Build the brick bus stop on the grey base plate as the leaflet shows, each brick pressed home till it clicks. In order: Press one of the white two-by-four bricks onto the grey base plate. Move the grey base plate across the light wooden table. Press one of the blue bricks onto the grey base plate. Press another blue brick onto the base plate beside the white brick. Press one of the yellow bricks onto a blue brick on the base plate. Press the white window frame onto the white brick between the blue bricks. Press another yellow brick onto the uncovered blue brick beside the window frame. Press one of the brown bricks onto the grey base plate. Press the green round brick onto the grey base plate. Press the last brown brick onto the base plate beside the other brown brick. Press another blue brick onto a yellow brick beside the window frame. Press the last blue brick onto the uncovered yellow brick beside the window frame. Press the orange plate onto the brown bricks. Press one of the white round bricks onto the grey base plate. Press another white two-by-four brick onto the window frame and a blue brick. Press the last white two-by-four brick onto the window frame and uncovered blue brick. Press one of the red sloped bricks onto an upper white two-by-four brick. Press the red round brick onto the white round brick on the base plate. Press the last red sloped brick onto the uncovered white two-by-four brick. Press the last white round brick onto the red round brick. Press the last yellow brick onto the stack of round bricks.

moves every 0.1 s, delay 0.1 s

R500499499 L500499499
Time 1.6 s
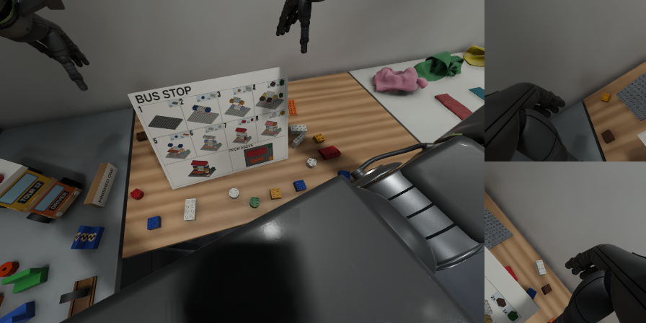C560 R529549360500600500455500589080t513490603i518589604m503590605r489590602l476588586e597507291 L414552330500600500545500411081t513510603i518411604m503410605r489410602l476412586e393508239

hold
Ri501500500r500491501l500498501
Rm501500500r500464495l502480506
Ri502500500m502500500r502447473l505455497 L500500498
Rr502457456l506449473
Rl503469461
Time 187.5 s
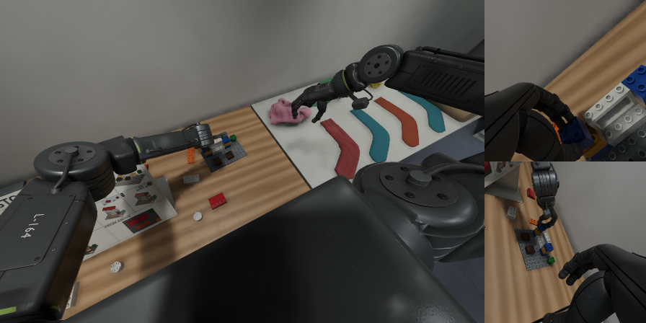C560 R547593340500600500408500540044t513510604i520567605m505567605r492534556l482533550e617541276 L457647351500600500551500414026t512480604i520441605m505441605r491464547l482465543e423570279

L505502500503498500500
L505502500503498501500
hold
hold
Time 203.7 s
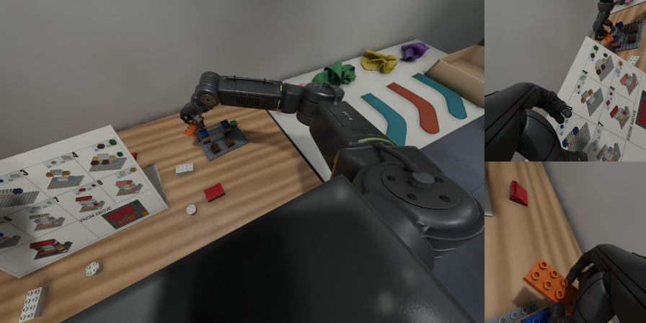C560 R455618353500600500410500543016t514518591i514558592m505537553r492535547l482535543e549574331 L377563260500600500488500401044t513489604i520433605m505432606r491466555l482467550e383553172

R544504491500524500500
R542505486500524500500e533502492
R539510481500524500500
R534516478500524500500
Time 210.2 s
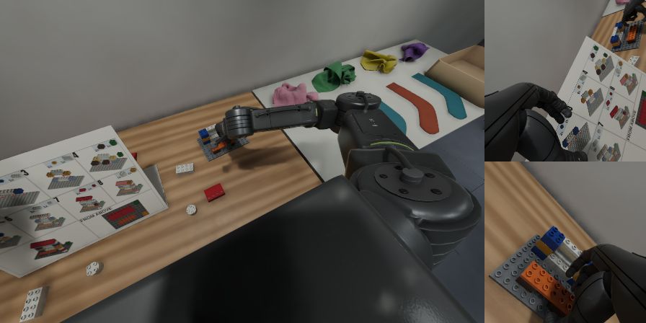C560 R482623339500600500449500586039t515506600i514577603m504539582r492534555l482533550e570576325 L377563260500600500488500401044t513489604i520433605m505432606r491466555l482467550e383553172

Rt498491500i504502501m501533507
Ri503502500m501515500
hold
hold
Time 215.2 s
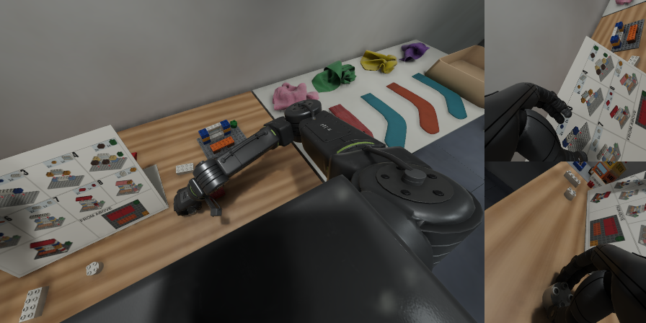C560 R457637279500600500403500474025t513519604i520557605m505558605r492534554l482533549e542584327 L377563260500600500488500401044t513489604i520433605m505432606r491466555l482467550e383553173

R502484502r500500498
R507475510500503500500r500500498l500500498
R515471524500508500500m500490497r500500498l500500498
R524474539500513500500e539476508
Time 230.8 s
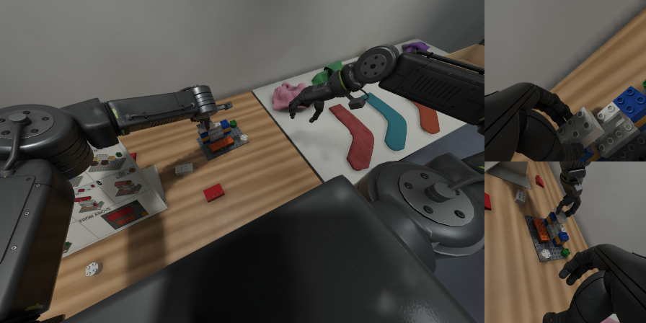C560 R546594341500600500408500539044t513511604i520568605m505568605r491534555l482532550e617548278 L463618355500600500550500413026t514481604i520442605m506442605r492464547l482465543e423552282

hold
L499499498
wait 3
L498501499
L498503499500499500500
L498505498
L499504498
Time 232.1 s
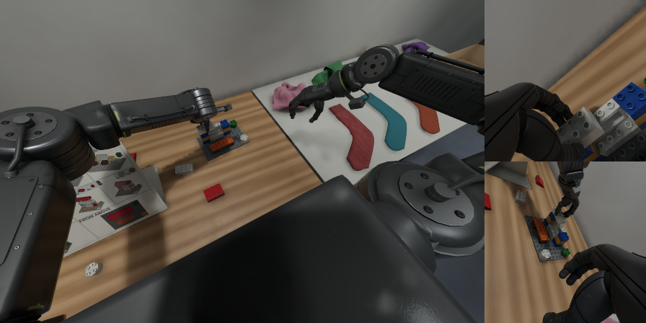C560 R546594341500600500408500539044t513511604i520568605m505568605r491534555l482532550e617548278 L462620355500600500551500414026t514481604i520442605m506442605r492464547l482465543e423553282

Le501507500
hold
hold
hold
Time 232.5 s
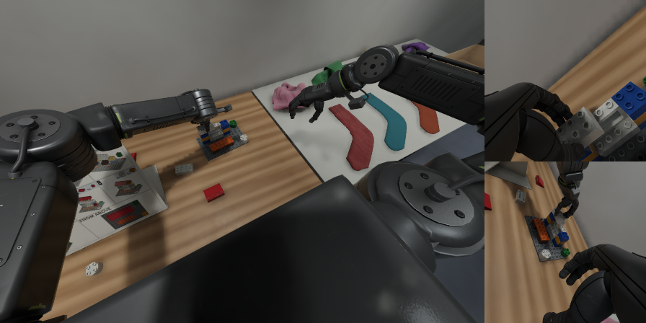C560 R546594341500600500408500539044t513511604i520568605m505568605r491534555l482532550e617548279 L462620355499600500550500414026t514481604i520443605m506442605r492464547l482465543e423555282

hold
L499501499t502477493i498511497m499511496
L499499499t500492498i499504499m499504499
Lt500501500i500499500m500499500
L499498498t500501500
L499494498t500501500i500498500m501498500
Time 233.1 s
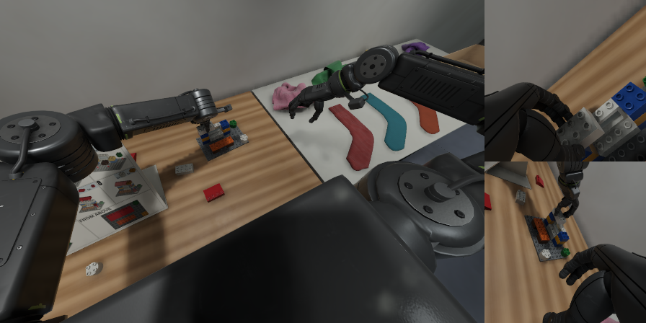C560 R546594341500600500408500539044t513511604i520568605m505568605r491534555l482532550e617548278 L462620355500600500550500414028t513483604i520442605m506442605r492464547l482465543e423555282

L500488498t500501500i500498500m500498500
L500484498t500505500i500495500m500495500r500501501l500500501
L500484499i500495500m499495500r500502503l500500502
L499488499t500503500r500501505l500501503
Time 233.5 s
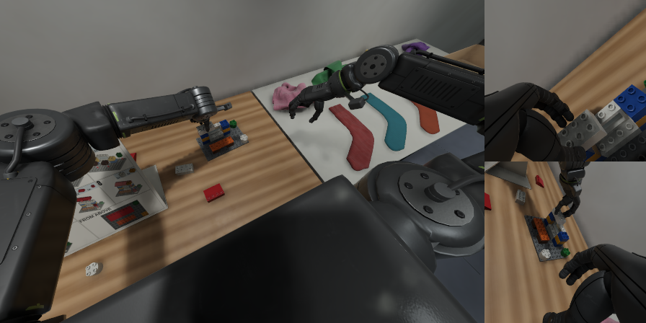C560 R546594341500600500408500539044t513511604i520568605m505568605r491534555l482532550e617548278 L462618355500600500550500414034t513485604i520439605m506439605r492465547l481465543e422553282

Lt499500500l501502505
Lr500500502
Lr500500502l500500502
Lt500499500l500500501
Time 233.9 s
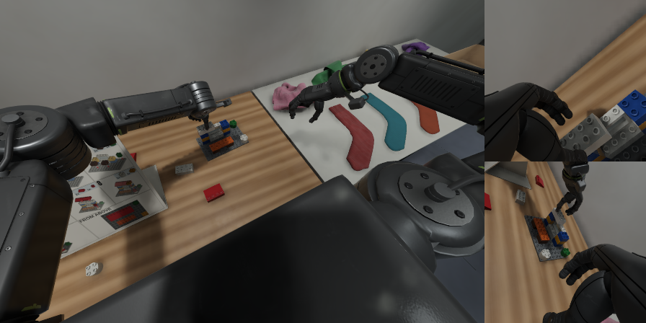C560 R546594341500600500408500539044t513511604i520568605m505568605r491534555l482532550e617548278 L462615355500600500551500414040t513487604i520435605m506435605r492466552l482467548e422552281

Lr500500502l500500501
Lt500497500i500503500m500503500r500500503l501501502
Lt500495500i500505500m500505500
Lt500495500m500505500
Lt500496500i500505500m500505500
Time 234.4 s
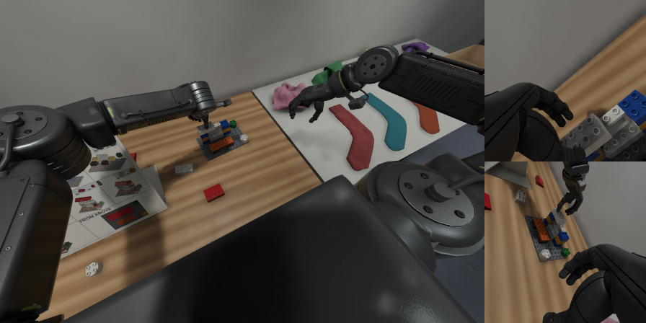C560 R546594341500600500408500539044t513511604i520568605m505568605r491534555l482532550e617548278 L462615355500600500551500414033t513484604i520439605m505439605r492466555l482467550e422552281

Lt500496500i500505500m500506500
Lt500496500i500505500m500506500
Lt500496500i500505500m500506500
Lt500496500i500505500m500506500
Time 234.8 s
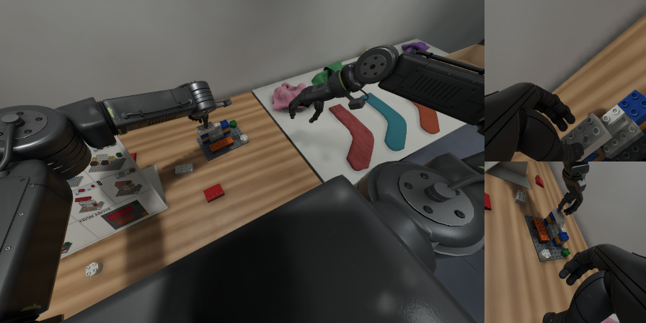C560 R546594341500600500408500539044t513511604i520568605m505568605r491534555l482532550e617548278 L462615355500600500551500414023t513480604i520444605m505445606r492466556l482467551e422552281

Lt500496500i500505500m500506500
Lt500496500i500505500m500505500
Lt500495500i500505500
Lt500495500
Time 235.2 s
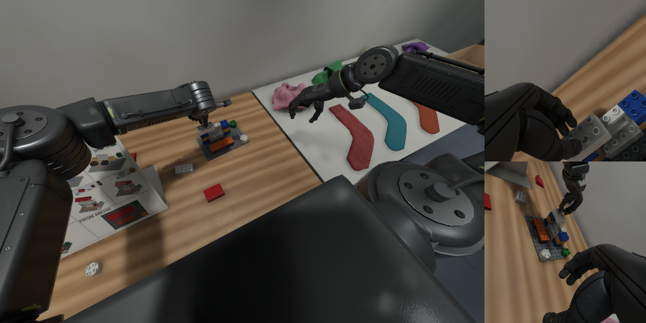C560 R546594341500600500408500539044t513511604i520568605m505568605r491534555l482532550e617548278 L462615355500600500551500414011t513474605i520451605m505452606r492466556l482467551e422552281

Lt500495500
Lt500497499i499502499m500502499l500500499
Lt500498500i499500500m500500499
Li500499500m500499500
hold
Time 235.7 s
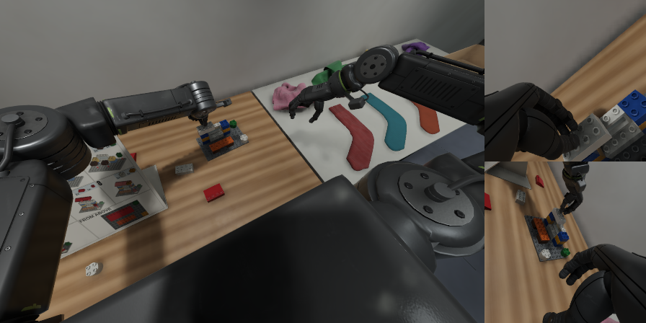C560 R546594341500600500408500539044t513511604i520568605m505568605r491534555l482532550e617548278 L462615355500600500551500414003t513469604i519453605m505453605r492466556l482467550e422552281

L500501498
L501504498
L501508498
L500512498
L500513498
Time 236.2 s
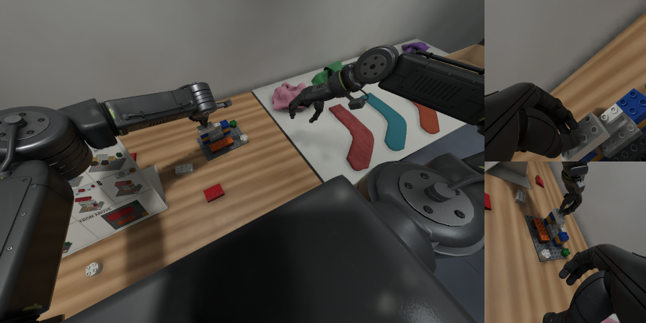C560 R546594341500600500408500539044t513511604i520568605m505568605r491534555l482532550e617548278 L463616355500600500550500414004t513469605i520453605m505453605r492466556l482467550e422553282

L500516498
Lm500499501
L499512499
L499504499
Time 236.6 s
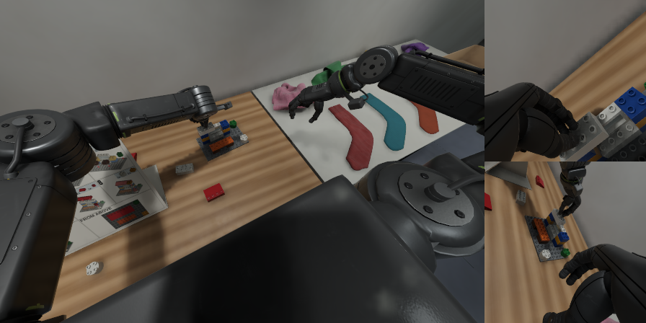C560 R546594341500600500408500539044t513511604i520568605m505568605r491534555l482532550e617549280 L462617356499600501551501414002t513468604i520453605m505453605r492466556l482467550e422554283

L499494499i500499501
L499485499m500499501e497487499
L500478498e500479500
L500478497
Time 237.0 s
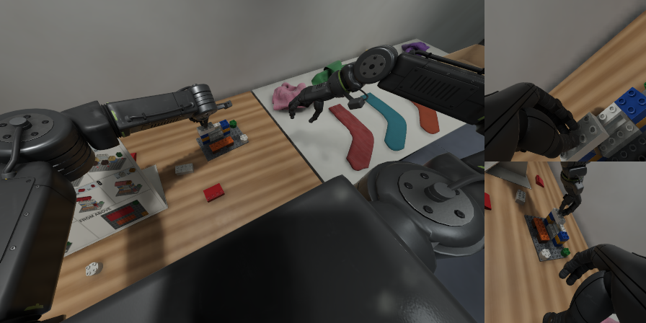C560 R546594341500600499408500539044t513511604i520568605m505568605r491534555l482532550e617548278 L463616355500600500550500414003t513469605i520453605m505453605r492466556l482467550e422553281

Li500501500
hold
hold
hold
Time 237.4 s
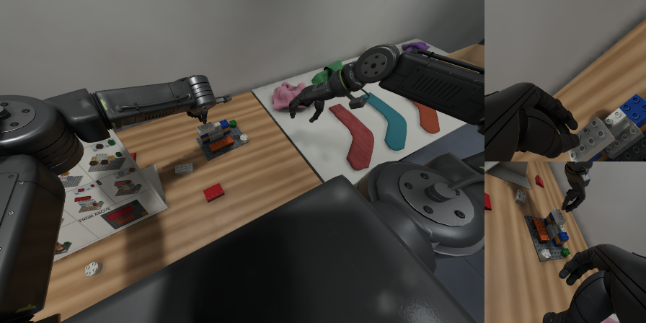C560 R546593341500600500408500539044t513511604i520568605m505568605r491534555l482532550e617548278 L463611354500600500550500414004t513469605i520453606m505453606r492466556l482467550e422548282

hold
L495501490500502499500t500502500i500498500m500498500
L490503481500504499500t500508500i500492500m500492500
L483506468500507500500t500513500i500487500m500487500
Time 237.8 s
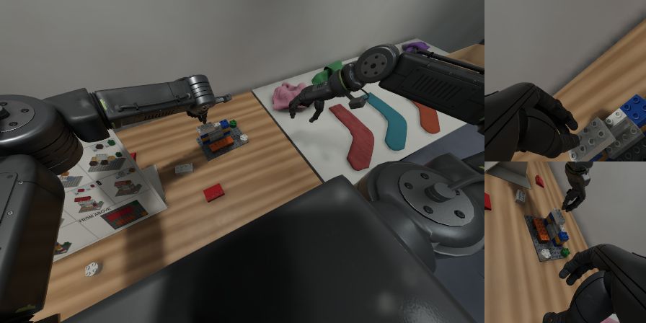C560 R546594341500600500408500539044t513511604i520568605m505568605r491534555l482532550e617548278 L463611354500600500550500414004t513469605i520453606m505452606r492466556l482467550e421548281

L478508458500509500500t500517500i500485500m500484500
L474510449500511500500t500513500i500486500m500487500e454494473
L472512443500513500500t500508500
L470513440499513500500
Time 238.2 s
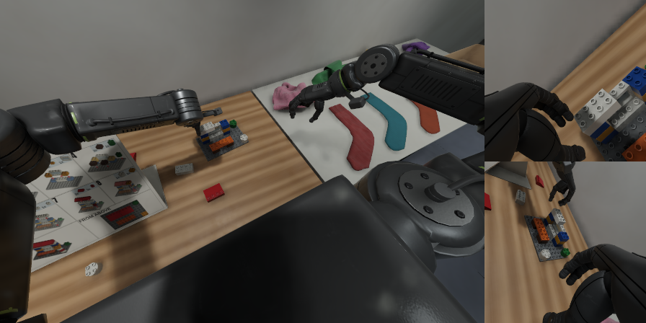C560 R546594341500600500408500539044t513511604i520568605m505568605r491534555l482532550e618548278 L456613343500600500542500409037t513485605i520437606m505435606r492466556l482467550e409547275

L470515440499513500500
L473520447499513499500
L478526455499512499500
L485529469499509500500e480512479
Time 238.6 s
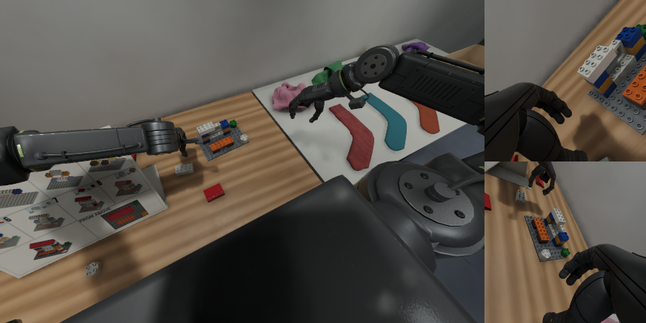C560 R546594341500600500408500539044t513511604i520568605m505568605r491534555l482532550e618548278 L447618325500600501529501404044t513489605i520432606m505432606r492466556l482467550e394547263

L492527482500506500500
L497519491
hold
L499504498
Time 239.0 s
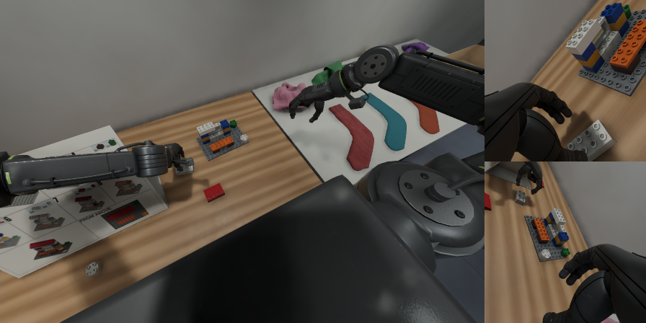C560 R546594341500600500408500539044t513511604i520568605m505568605r491534555l482532550e618548279 L444627318500600500521500402044t513489605i520432606m505432606r492466556l482467550e390551258

hold
hold
hold
L500509499
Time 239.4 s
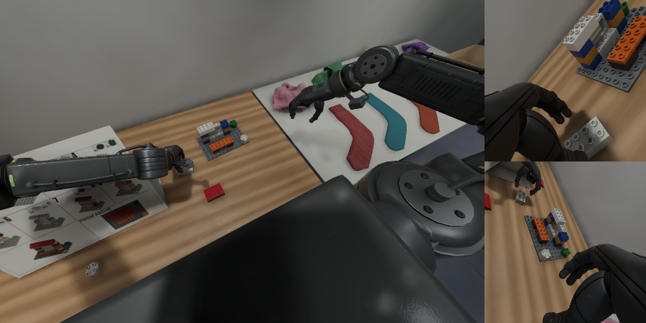C560 R546594341500600500408500539044t513511604i520568605m505568605r491534555l482532550e618548278 L444628318500600500521500402044t513489605i520432606m505432606r492466556l482467550e390552258

L500518499
L500525499
L499525499
L499518499500500500500
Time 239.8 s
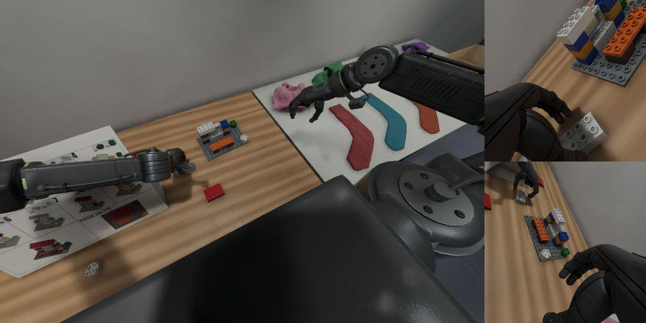C560 R546594341500600500408500539044t513511604i520568605m505568605r491534555l482532550e618548278 L444633318500600500521500402044t513489605i520432606m505432606r492466556l482467550e390555258

hold
hold
hold
hold
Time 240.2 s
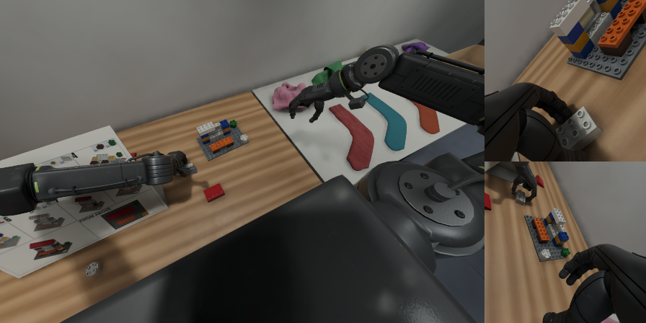C560 R546594341500600500408500539044t513511604i520568605m505568605r491534555l482532550e618548278 L444637318500600500521500402044t513489605i520432606m505432606r492466556l482467550e391559259

hold
Lt500493500i500505500m500506500
Lt500488500i500511500m500512500
Lt500487500i500512500m500513500
Lt500495499i500503499m500503499
Lt501484495i499506498m500506497r500500498l500499499
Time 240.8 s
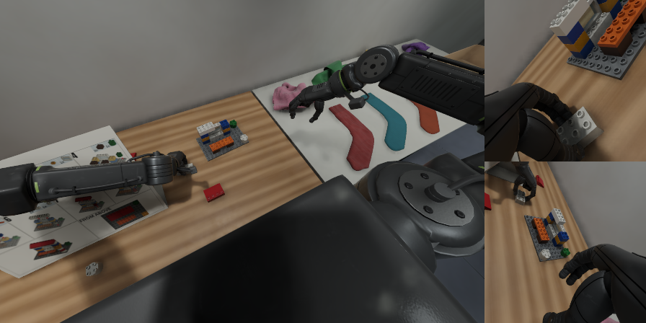C560 R546594341500600500408500539044t513511604i520568605m505568605r491534555l482532550e618548278 L444637318500600500521500402029t513481605i520439606m505440606r492466556l482467550e391559259

Lt503471489i498512496m499512494l500500498
Lt504467486i498516495m499516493r500500497
Lt503469487l501500498
L501494500t503468487i499518495m500517493r500500498l501499498
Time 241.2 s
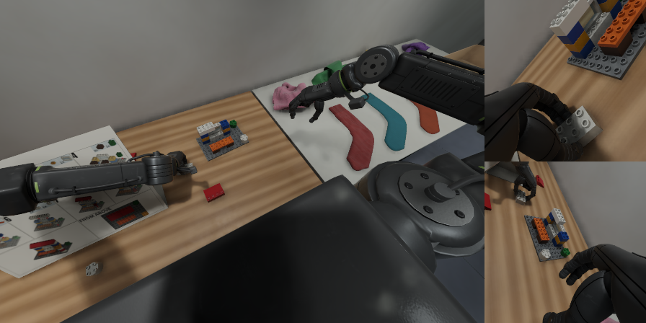C560 R546594341500600500408500539044t513511604i520568605m505568605r491534555l482532550e618548278 L444637318500600500521500402026t513479604i519440605m505440605r492466554l482467548e391559259

L504484502500499500500r500500498e503488505
L512473507500498500500r500500498l500500498e509482512
L523463514500496500500
L534458521500494500500t504468486r500500498l500500498
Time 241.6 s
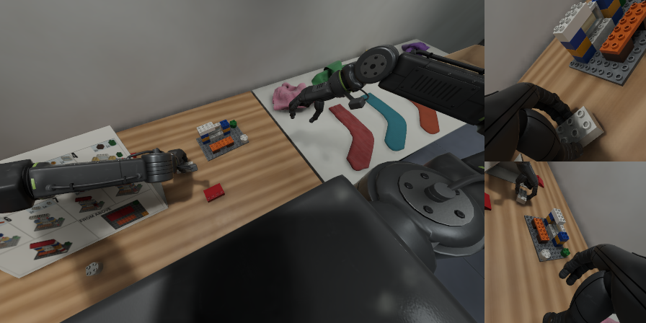C560 R546594341500600500408500539044t513511604i520568605m505568605r491534555l482532550e618548278 L444634318500600500521500402026t512479604i521441605m507441605r492466551l483466546e391556260

L543455527500493500500e535478533
L546456532500493500500r500500498e545469537
L546456537500492500500e550468536
L541457543500492500500e552471532
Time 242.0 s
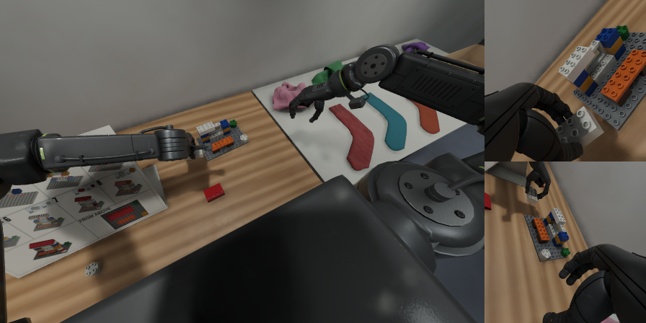C560 R546594341500600500408500539044t513511604i520568605m505568605r491534555l482532550e618548278 L457620327500600500528500404026t512479604i521441605m507441605r492466549l482467544e401548269

L536458549501492500500t505468486r499499499l500499499
L531460554501492500500
L527461557501492500500e550500522
L525472558501492499500e551512520
